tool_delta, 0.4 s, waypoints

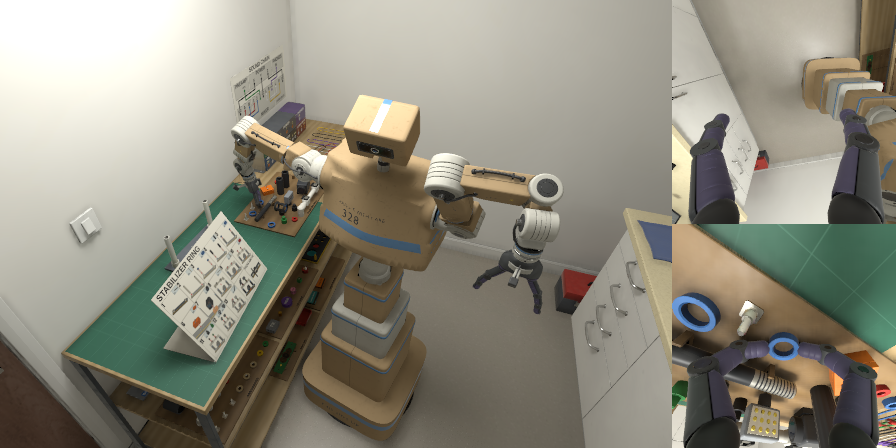R -350 1155 1508, 20 98 3, -19 0 98, 29, tips 0 -23 130, 0 22 130. L 434 780 642, 0 100 0, -85 0 52, 126, tips 0 75 146, 0 -74 147. Base. Camera 1164, 1 65 76, 100 -1 0

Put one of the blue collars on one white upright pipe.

R516470401508500539485t500503499i500496498 L500500500 B500500500
